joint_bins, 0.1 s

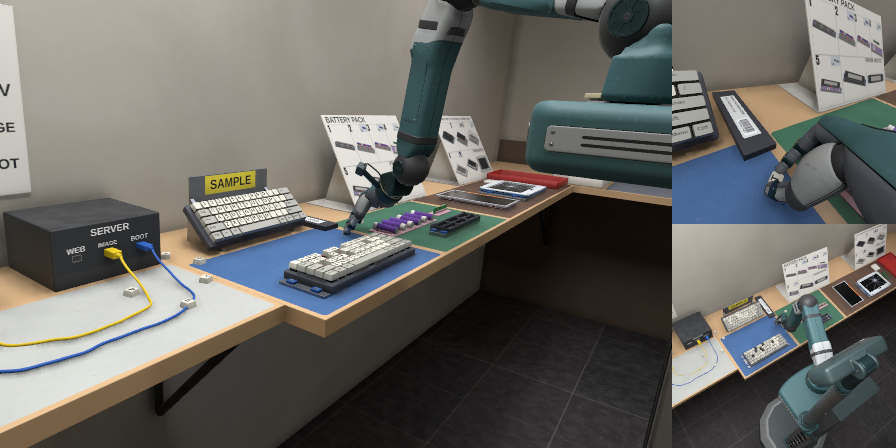R joints 20 67 104 -38 45, 617 -168 835, 43 30 -85, 58 -82 0, 4, tips 16 33 124, 16 61 126, 7 43 72. Torso joints 770. Camera -23 775 1138, 56 -79 -25, -80 -59 6

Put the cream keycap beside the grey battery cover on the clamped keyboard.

128 133 129 112 142 0 128 128 128 128 128 128 128 128 128 128
